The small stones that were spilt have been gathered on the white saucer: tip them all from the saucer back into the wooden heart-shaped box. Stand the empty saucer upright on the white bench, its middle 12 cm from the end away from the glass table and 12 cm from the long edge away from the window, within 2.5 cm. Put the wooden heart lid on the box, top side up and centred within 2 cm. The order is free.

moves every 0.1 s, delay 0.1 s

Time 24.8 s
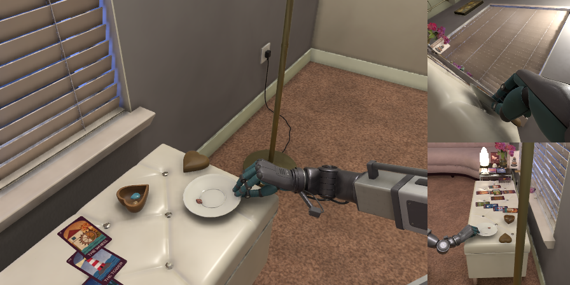C539 R514670413415552499448415499000t515539621i524549619m507550623r492528569l484529562e585657400

R496489501500500509500
R495488501499499510500
R495486501499499510500
R493482501500498508500
R489480503500497506500
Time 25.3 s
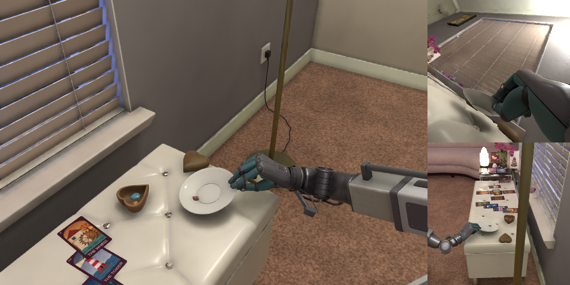C539 R511663413408538497462408499000t515539621i524550620m507550624r492528569l484529562e582658401

R482479506499496504500
R477481508498495502500
R472487510498494501500
R469492511498494501500
R468497511498494501500
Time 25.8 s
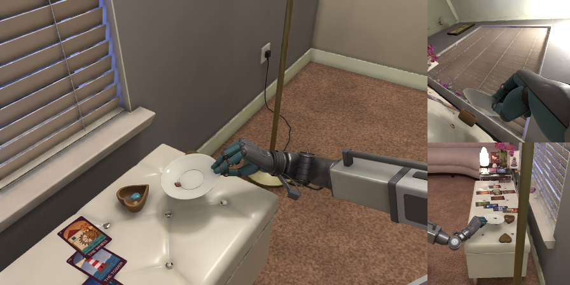C539 R498654417407535487465406498000t515539621i524550620m507550624r492528569l484529562e569654410

R470499510498494501500
R478501508499496501500
R486501505499498500500
R494500502500499500500
hold
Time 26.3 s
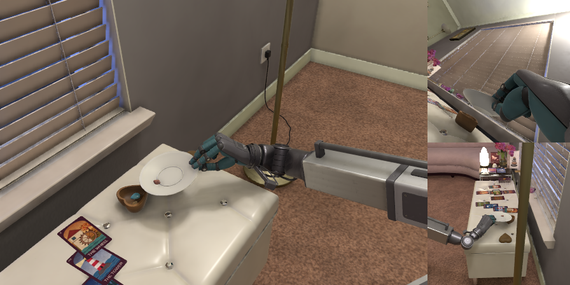C539 R487654420408534480466406497000t515539621i524550620m507550624r492528569l484529562e558655417

hold
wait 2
R499500501500500498500
R497499501501500495500
R493498500502499491500
R491497500502499487500
